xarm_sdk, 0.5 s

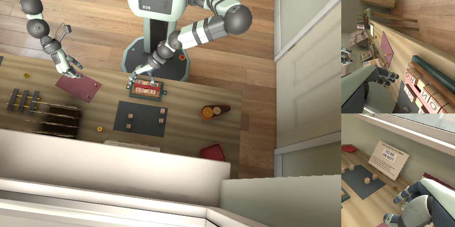R 475 -247 168, -11 52 -85, 98 22 1, 13, tips 12 21 104, 13 58 105, 6 36 63, -8 34 55. L 438 -4 67, 56 8 -83, -4 100 7, 81, tips 13 11 103, 17 -87 105, 3 -89 105, -11 -90 102. Base. Camera 857 101 1026, -30 4 -95, -14 99 8
right.set_servo_cartesian([474.8, -247.2, 167.6, 179.6, -31.9, 103.0])
right.set_gripper_position(140)
right.move_thumb(12.4, 21.2, 104.2)
right.move_index(12.7, 58.1, 105.2)
right.move_middle(5.6, 36.2, 62.6)
right.move_ring(-8.0, 34.2, 55.1)
left.set_servo_cartesian([437.7, -4.5, 66.7, 175.2, 34.0, 179.6])
left.set_gripper_position(850)
left.move_thumb(12.8, 11.0, 103.1)
left.move_index(17.4, -86.5, 105.1)
left.move_middle(3.3, -89.2, 105.3)
left.move_ring(-10.5, -90.1, 102.0)
base.move(0.0, 0.0, 0.0)

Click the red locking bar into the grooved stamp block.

right.set_servo_cartesian([475.1, -247.5, 167.3, 179.6, -31.9, 103.0])
right.set_gripper_position(141)
right.move_thumb(12.3, 21.4, 104.2)
right.move_index(12.2, 58.1, 105.7)
right.move_middle(5.5, 36.3, 62.7)
right.move_ring(-8.0, 34.0, 55.0)
left.set_servo_cartesian([438.2, -2.7, 64.8, 176.2, 30.0, 180.1])
left.move_thumb(12.8, 13.0, 102.1)
left.move_index(17.4, -91.5, 103.4)
left.move_middle(3.3, -92.2, 104.3)
left.move_ring(-10.5, -92.1, 101.0)
base.move(0.0, 0.1, 0.0)
